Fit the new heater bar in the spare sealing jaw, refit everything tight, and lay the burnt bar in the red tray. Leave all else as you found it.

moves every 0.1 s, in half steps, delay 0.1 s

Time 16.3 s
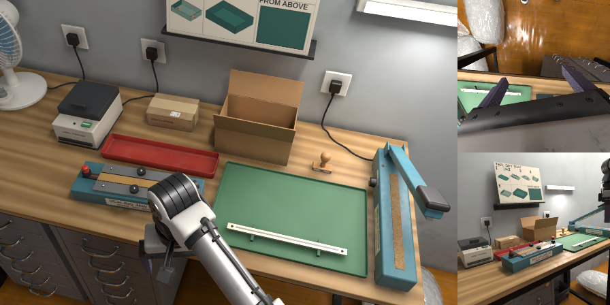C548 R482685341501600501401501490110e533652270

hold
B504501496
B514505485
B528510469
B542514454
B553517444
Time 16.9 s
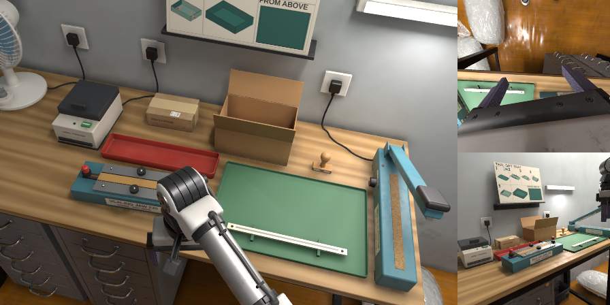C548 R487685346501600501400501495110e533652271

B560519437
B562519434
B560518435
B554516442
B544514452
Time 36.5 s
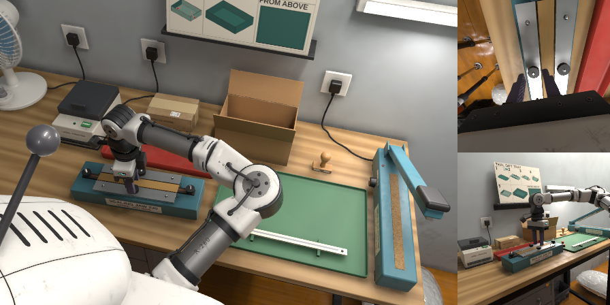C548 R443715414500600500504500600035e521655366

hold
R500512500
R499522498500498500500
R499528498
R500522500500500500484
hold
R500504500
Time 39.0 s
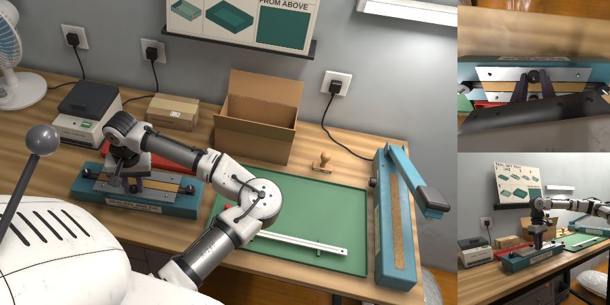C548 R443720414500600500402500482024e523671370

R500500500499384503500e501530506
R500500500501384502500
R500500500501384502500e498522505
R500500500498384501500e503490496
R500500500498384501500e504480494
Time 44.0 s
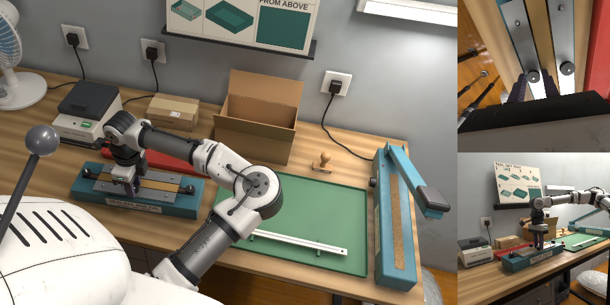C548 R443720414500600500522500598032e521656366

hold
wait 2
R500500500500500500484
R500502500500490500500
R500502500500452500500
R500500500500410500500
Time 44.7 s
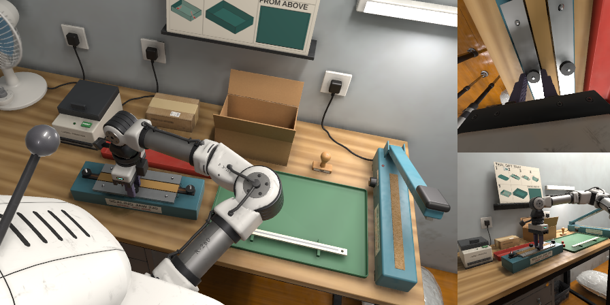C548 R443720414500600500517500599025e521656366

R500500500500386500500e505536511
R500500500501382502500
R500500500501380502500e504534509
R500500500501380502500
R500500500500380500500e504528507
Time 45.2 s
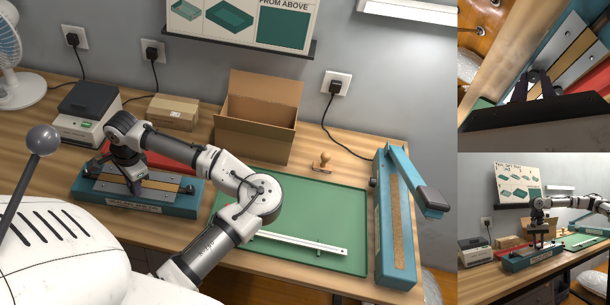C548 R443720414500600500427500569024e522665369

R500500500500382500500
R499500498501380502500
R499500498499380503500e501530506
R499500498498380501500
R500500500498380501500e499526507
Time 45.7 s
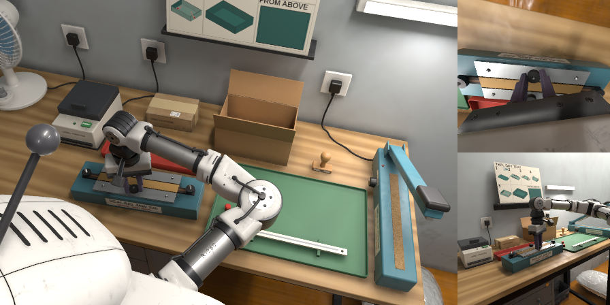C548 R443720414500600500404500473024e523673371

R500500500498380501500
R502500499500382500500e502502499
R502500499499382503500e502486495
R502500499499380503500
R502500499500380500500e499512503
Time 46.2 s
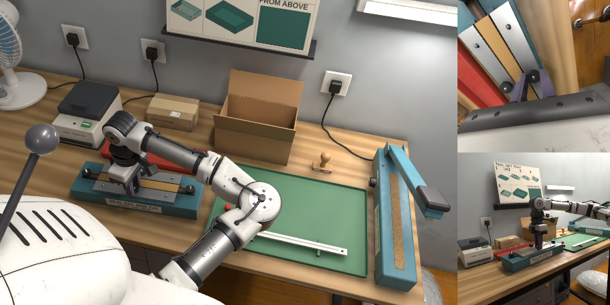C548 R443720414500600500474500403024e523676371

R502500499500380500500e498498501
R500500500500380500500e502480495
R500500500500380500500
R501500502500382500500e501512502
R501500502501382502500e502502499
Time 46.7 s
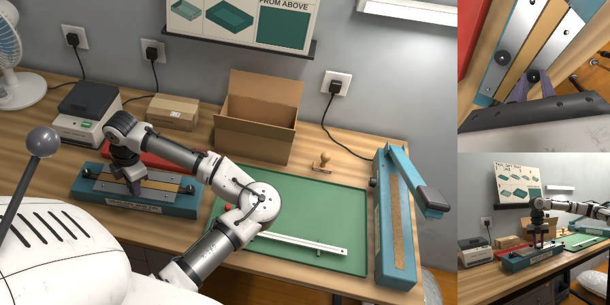C548 R443720413500600500570500429024e523676371

R501500502501380502500e502484495
R501500502501380502500
R501500502501380502500e499514503
R501500502501380502500
R500500500501380502500e498526505
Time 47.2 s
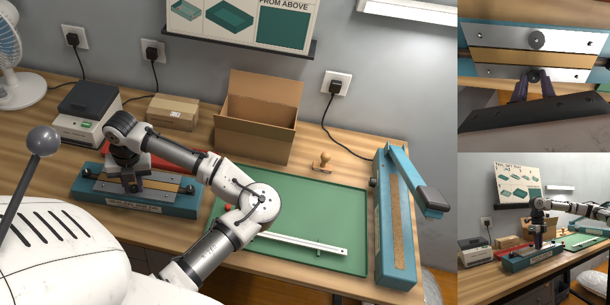C548 R443720413500600500597500524024e523677372

R500500500499388503510
R500500500499426503507e497514504
R498500501500476500500
R498500501500540500500
R500500500500588500500e506450486
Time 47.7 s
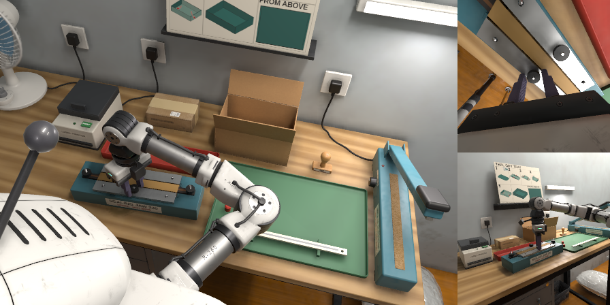C548 R443720414501600501566499575034e522681373

R502500499500614500500e506434481
R502498499500620500500
R498500501500620500500e502466490
R499500503500620500500
R500500500500620500500e497462490
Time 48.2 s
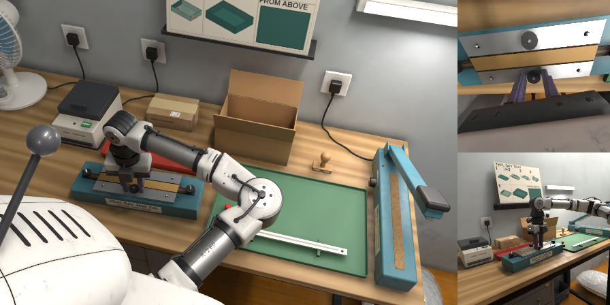C548 R443720414500600500599500487031e523671370

R499500498500620500500e501478493
R502500499499620498500
R500500500499620498500
R501500502500620500500e496474493
R500498500500620500500
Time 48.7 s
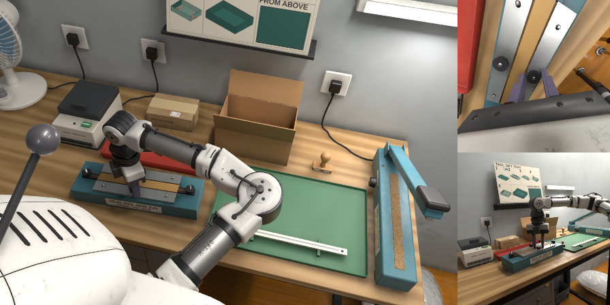C548 R443720414500600500538500408031e522664369

R502500499500620500500e494460487
R500500500500620500500e495476494
R500500500499620498500e500498500
R500500500499618498500e502510504
R500500500500618500500
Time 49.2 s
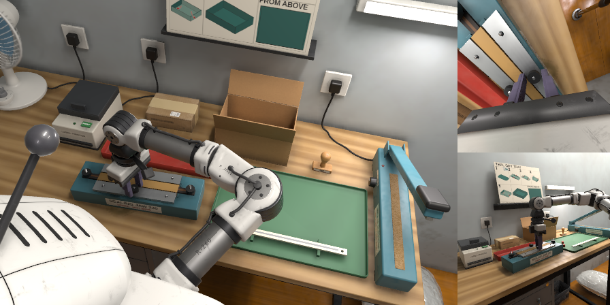C548 R443720414500600500440500420031e522659367

R500500500500620500500e503508501
R500500500500620500500
R498500501500620500500e499504503
R500498500499620498500e498498501
R500500500499620498500
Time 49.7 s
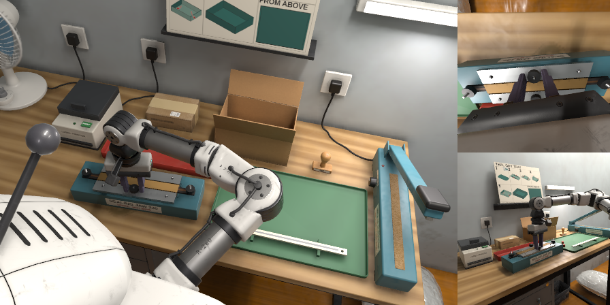C548 R443720414500600500401500511031e522659367

R500500500500620500500e500502500
R500500500500620500500
R500500500500620500500e503508501
R500500500499620498500e501504502
R500500500500620500500
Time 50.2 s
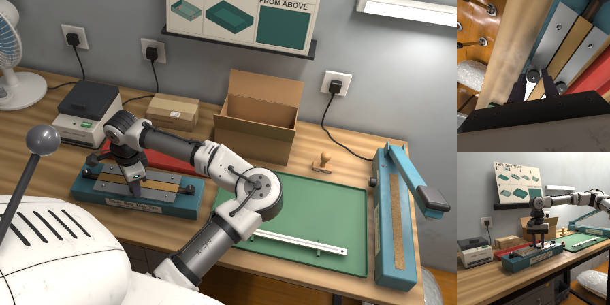C548 R443720414500600500459500591031e521659367

R500500500500612500500
R500500500500574500500
hold
hold
R500500500500500500500
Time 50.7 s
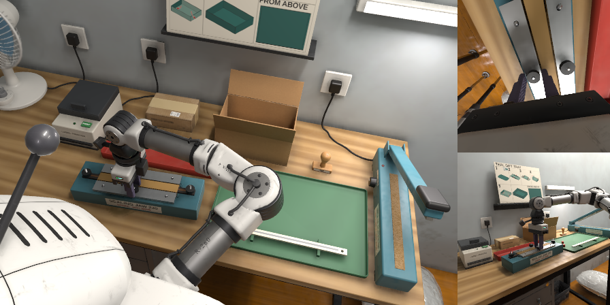C548 R443720414500600500522500598031e521656366

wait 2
R500500500500498500485
R500500500500490500500
R500500500500452500500e502510504
R500500500500410500500
R500500500500386500500
R500500500501382502500e505538511
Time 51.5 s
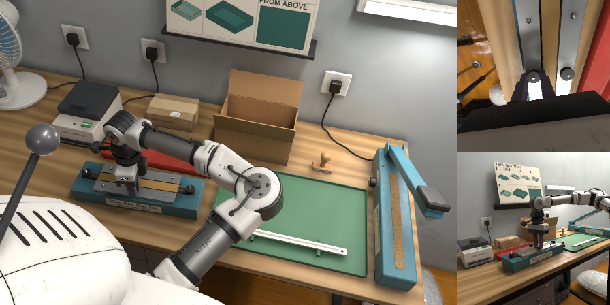C548 R443720414500600500491500600023e522659367

R500500500501380502500
R500500500501380502490e504532507
R500500500501380502500
R500500500501380502500e500532509
R499500498501380502500
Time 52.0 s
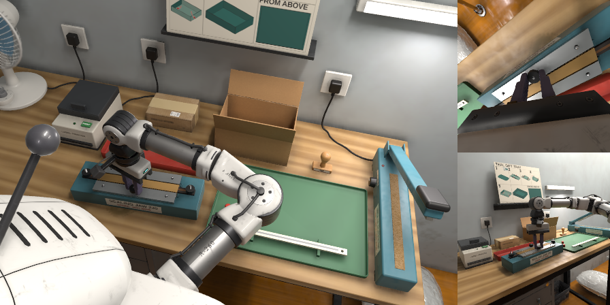C548 R443720414500600500410500543023e523668370

R499500498501382502500e501528506
R499500498499382503500
R500500500499380503500e500524504
R500500500499380503500
R500500500499380503500e500504500
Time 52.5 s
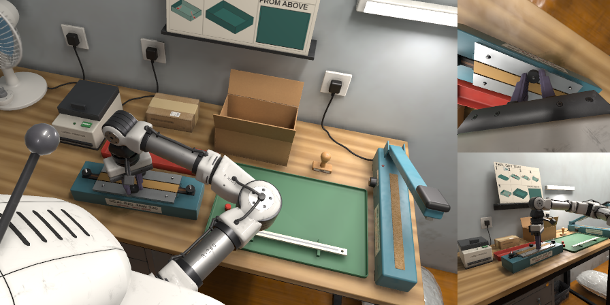C548 R443720414500600500417501445023e523675371

R500500500499380503500e501492497
R500500500498380501500
R500500500498380501500e500518504
R500500500498380501500e502500499
R500500500499382503500e502484495
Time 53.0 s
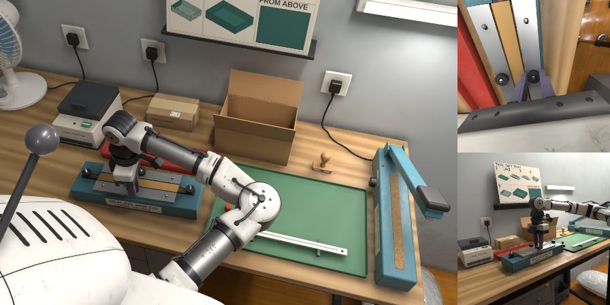C548 R443720414500600500505500400023e522677372

R500500500499382503500
R500500500500380500500e501514502
R500500500500380500500e500498500
R500500500501380502500e502484495
R500500500501380502500
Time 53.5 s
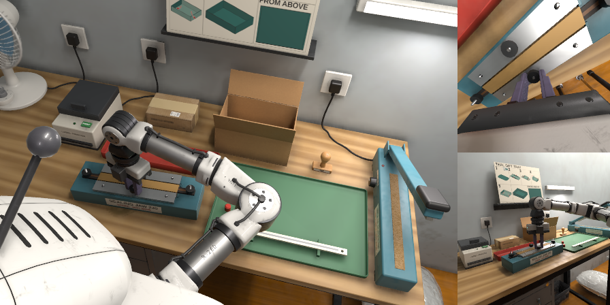C548 R443720414500600500588500453023e523677372

R500500500498380501500e498518505
R500500500499380503500
R500500500499380503500e498524505
R500500500501388502510
R498500501501426502509
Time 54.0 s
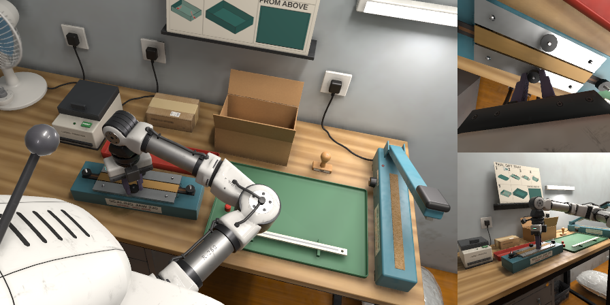C548 R443720414500600500585500553023e522680372

R498500501498474501500
R498500501498536501500e504478494
R500500500500584500500e504446487
R502498499500608500500e504442485
R502498499500614500500e503454487
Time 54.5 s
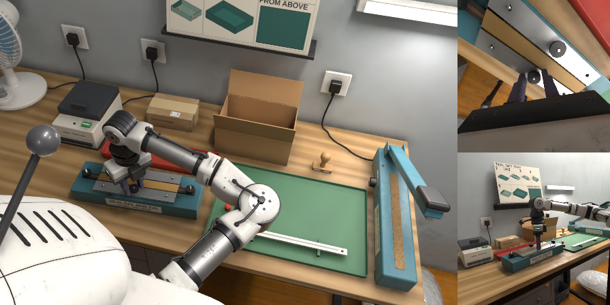C548 R443720414500600500582500557032e522677372

R500500500500614500500
R500500500500614500500e498468492
R500500500500612500500
R500500500499612498500e498468492
R500500500499612498500e498484496
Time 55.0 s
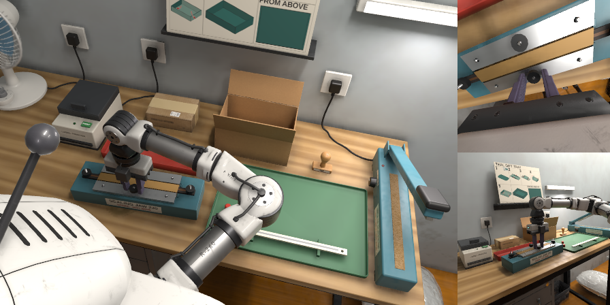C548 R443720414500600500593500464032e523668369

R500500500499614498500
R500500500500614500500
R500498500500612500500e496466491
R500500500500612500500
R500500500499612498500
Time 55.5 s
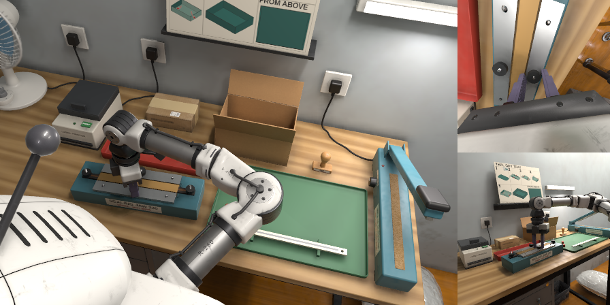C548 R443720414500600500522500402032e522662368

R500500500499614498500
R500498500500606500485e499508503
R500500500500568500500
R500502500500520500500
R500500500500460500500
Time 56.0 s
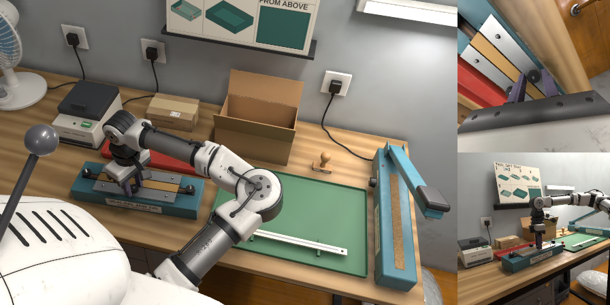C548 R443720413500600500439500420032e522660367

R500500500500416500500
R500500500500392500500e505540511
R500500500500388500500e503534510
R500500500501388502500e502532508
R500500500501388502490
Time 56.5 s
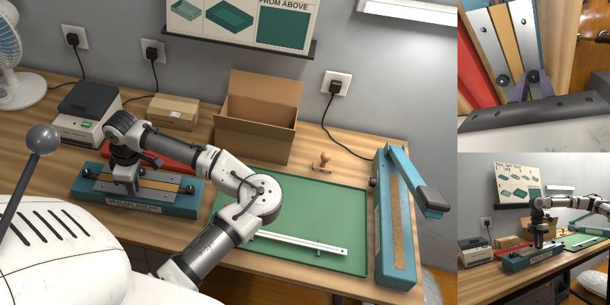C548 R443720414500600500500500400023e522667369

R500500500498388501500e503526505
R500500500498388501500
R500500500499388503500e502524504
R500500500499386503500
R500500500501386502500e498522505
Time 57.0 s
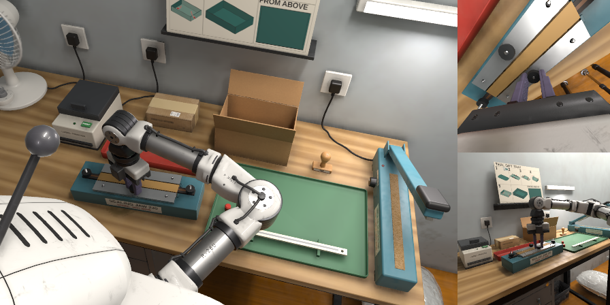C548 R443720414500600500582500443023e523674371

R500500500500388500500e502500499
R500498500500388500500e501486497
R500498500500388500500e500496500
R500498500501388502500
R500498500501396502500e498522505
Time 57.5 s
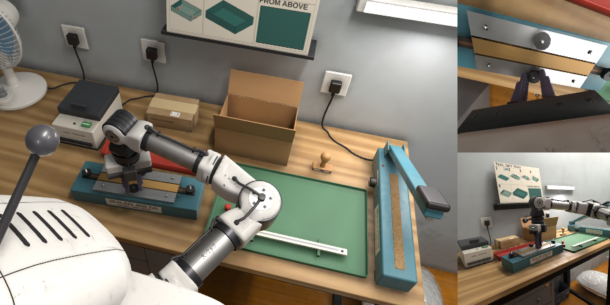C548 R443719414500600500593500537023e523675371

R500498500500432500500
R500498500500470500500
hold
R500500500
hold
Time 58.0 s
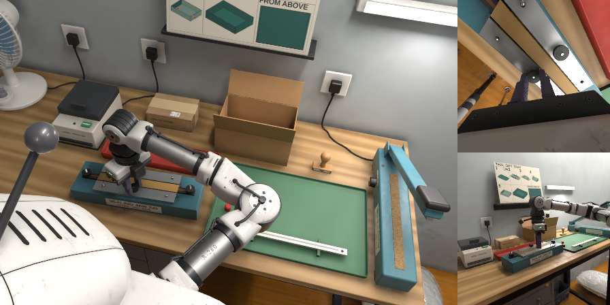C548 R443719414500600500563500577023e523678372

hold
R500488500
R502472499
R506448499500502500500e498472496
R516436501500510500500e503458487
R552442496500542500500e524438454
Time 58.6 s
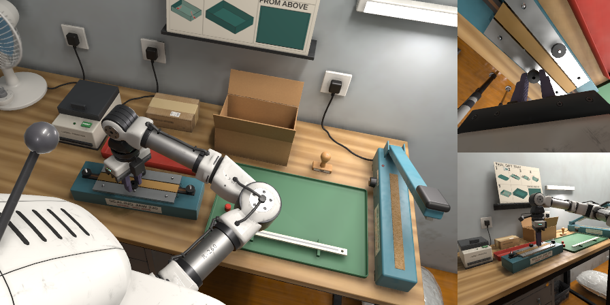C548 R444714414500600500564500577023e522676372

R589460494500576500500e547436420
R612478491500600500500e555450405
R613490493497608499500e550468408
R608498493497612499500e540476415
R606504494499614498500e533478419
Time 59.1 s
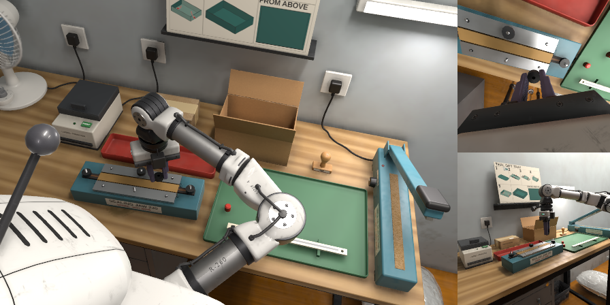C548 R464705412500600500597500523023e532663354

R602508494501614497500e528480421
R599512493499614498500
R597516494499614498500
R599522493500614500500
R599530493499614498500
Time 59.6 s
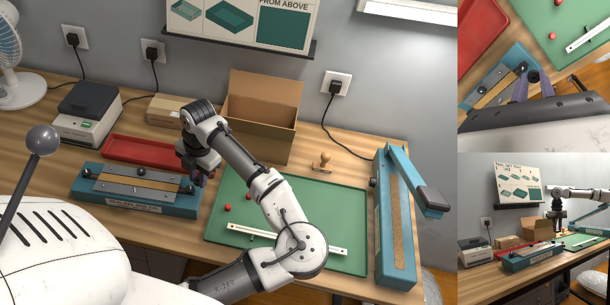C548 R490707411500600500573500431023e539660336

R599536493499614498500e512498447
R597550494499610498500e508498453
R593562494499604498500e509504460
R573576495499584498500e511520472
R550580497502560499500e510526484
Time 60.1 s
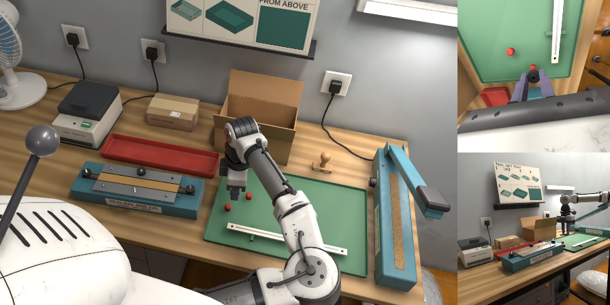C548 R515718410500600499485499401023e542661323

R523576497502530499500e508530494
R508562498e506524499
R500546500e504520504
R500530500500500500500
R500514500
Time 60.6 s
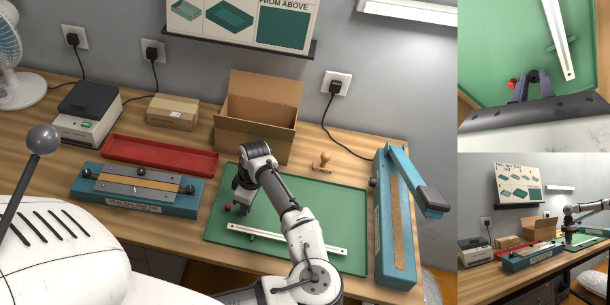C548 R521735409500600500458500409023e544667322

R500506500
hold
hold
R500504500500500500510
R500502500
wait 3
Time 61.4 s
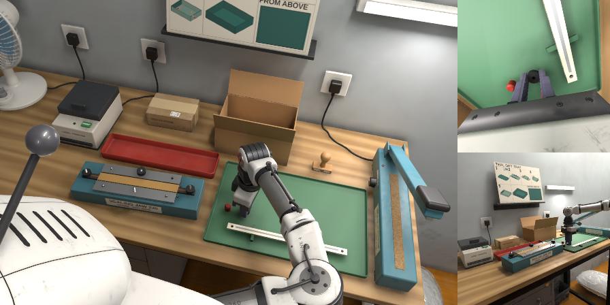C548 R521736409500600500458500409028e545667322

hold
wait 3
R500486500
R498470501500502500500
R493446504500518500500
R480426505500538500503e486454507
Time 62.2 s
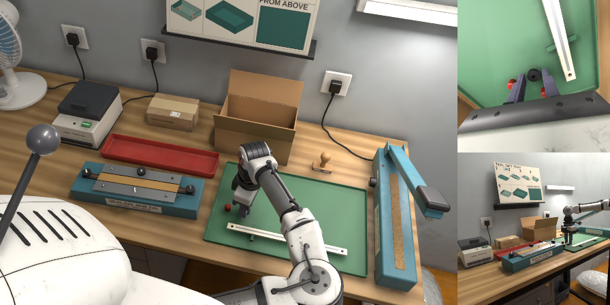C548 R521733410500600500458500409033e544667322

R455418513499570498500e484456521
R429422520497596499500e482462536
R411438524498610501500e477456547
R406454527500614500503e467442550
R406466527500614500500e471462555
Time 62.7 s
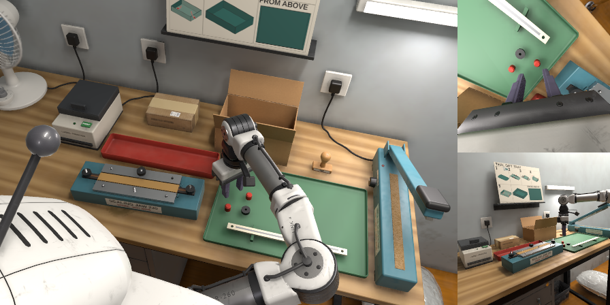C548 R508715413500600500412500452036e540656328

R408476526500614500500e481500561
R410482525498614501500e481504561
R410486525498612501500e477504565
R408488526500612500500e471496566
R406494527500612500500e469500567
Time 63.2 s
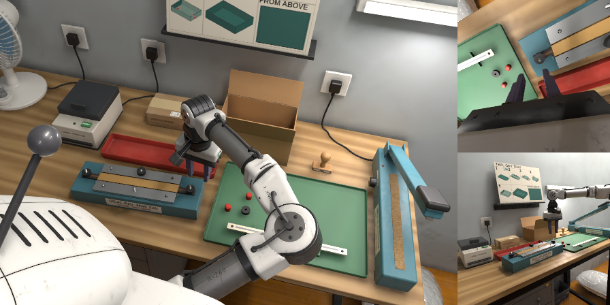C548 R485709419500600499411500546036e534652342

R404500528500612500500e463502570
R400502528500612500500e457508575
R400508528499606498500e456520578
R403514529499594498500e457536580
R416522524502570499500e462534566
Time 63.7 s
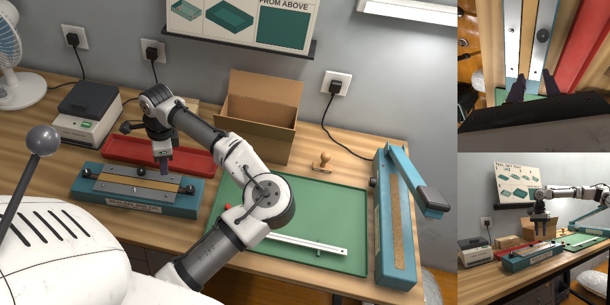C548 R460708426500600499486501599036e524653361

R436528519502542499500e468520547
R461528511500520500500
R480524505
R494516501
hold
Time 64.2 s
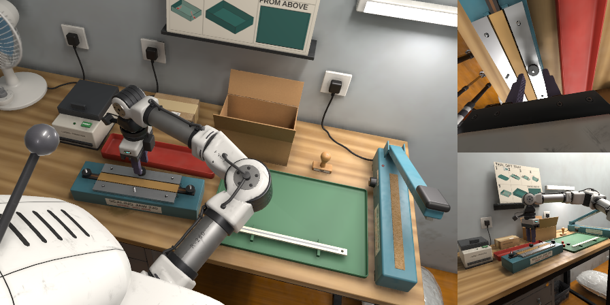C548 R446715429500600499522501598036e516658372

R500502500
hold
hold
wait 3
R499500498
hold
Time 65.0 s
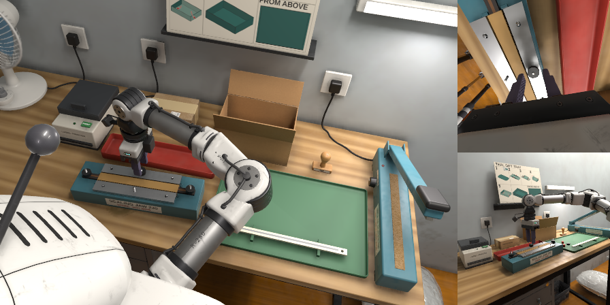C548 R446716429500600499521501598036e516659372

hold
hold
R499510498
R499520498500498500500
R499526498
R500522500500498500483
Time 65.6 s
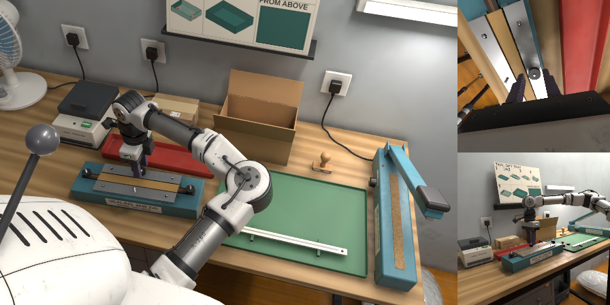C548 R446718429500600499521500598036e517660372

hold
R498504501502502499500
hold
R499500498
hold
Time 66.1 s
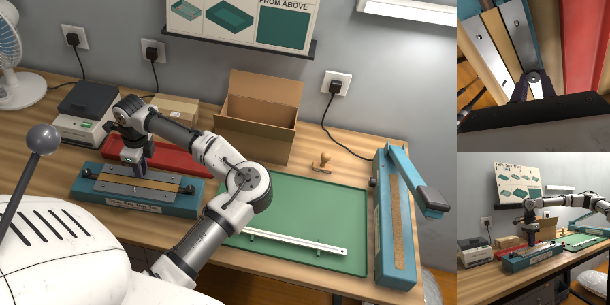C548 R446720429500600500521500598024e517661373

hold
R499500498498500501491
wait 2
R499500498501454502500e503508501
R499500498501410502500
R499500498499384503500e504530507
R499500498498382501500
R499500498498380501500e504526504
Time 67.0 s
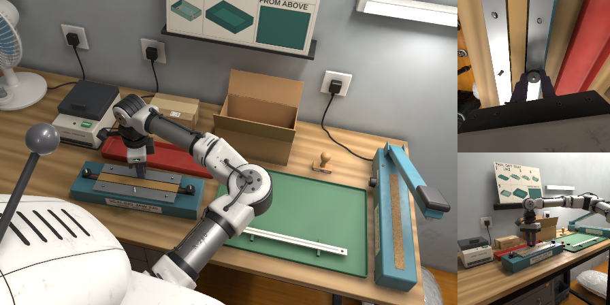C548 R446720429500600500473500596024e518664373

R499500498499382503500
R499500498498382501500e501522506
R499500498498382501500
R499500498499382503500e500520504
R499500498499382503500
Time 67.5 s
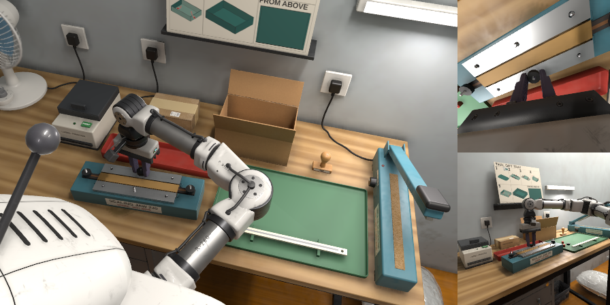C548 R446720429500600500404500527024e518671375

R499500498499384503500e500522504
R498500496498384501500
R498500496498382501500e498518505
R498500496499382503500
R498500496499382503500e499514503
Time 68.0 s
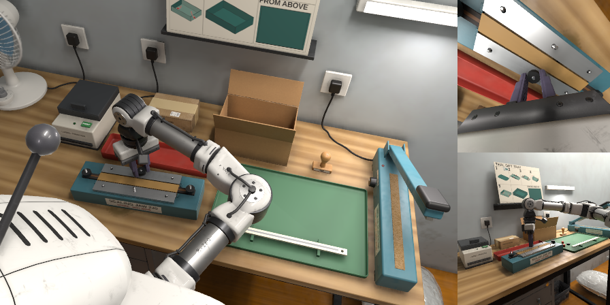C548 R446720429501600500426501433024e518676376

R498500496498382501500
R498500496498382501500e499486498
R498500496498382501500e499482498
R498500496498382501500
R498500496498382501500e499510503
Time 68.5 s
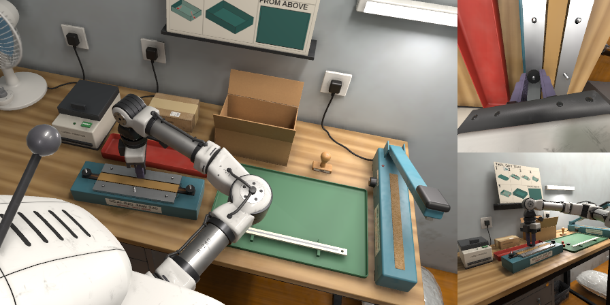C548 R446720429500600501518501402024e518676376

R498500496498384501500
R498500496498384501500e500502500
R498500496498382501500e499484498
R498500496498382501500e499484498
R498500496498382501500
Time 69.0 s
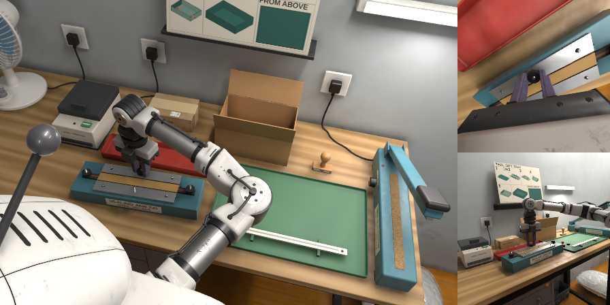C548 R446720429500600501593500463024e518677376

R498500496498382501500e499514503
R498500496498382501500
R499500498498390501510e497510504
R499500498498426501507
R498500496498474501500
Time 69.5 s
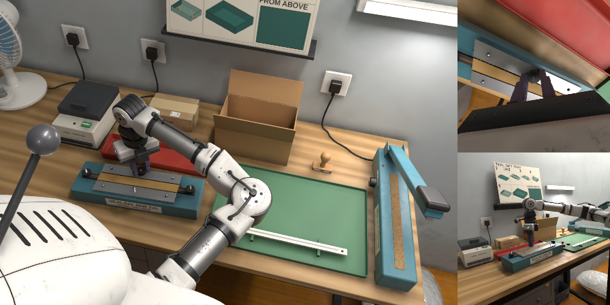C548 R446720429500600501581499558024e518679376

R499500498497538499500
R500500500499588498500e498490501
R501500502499616498500e501484497
R501498502500620500500
R500500500500620500500e502482495
